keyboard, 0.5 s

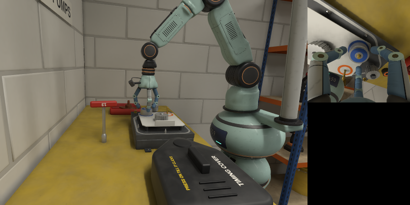R -23 188 792, 0 100 2, -19 -2 98, 66, tips 0 -41 146, 36 21 146, -36 20 146. Base. Camera 1161, 1 21 98, 100 -5 0

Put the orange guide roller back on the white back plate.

> d11 r47 w94 x3 thumb 0 -7 2 index 9 5 3 middle -9 6 2
